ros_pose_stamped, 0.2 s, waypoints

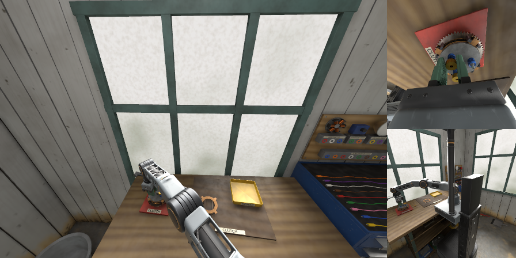R 534 431 96, 0 0 -100, 99 -17 0, 22. Base. Camera 32 170 771, 89 3 -46, 4 -100 0
pose: {position: {x: 0.5338, y: 0.4310, z: 0.0964}, orientation: {x: 0.765, y: 0.644, z: 0.003, w: 0.000}}
gripper: {position: 0.0225}
base: {forward: 0.0000, left: 0.0000, turn_left: 0.000}

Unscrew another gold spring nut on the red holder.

pose: {position: {x: 0.5338, y: 0.4311, z: 0.0972}, orientation: {x: 0.583, y: 0.812, z: 0.002, w: 0.000}}
gripper: {position: 0.0004}
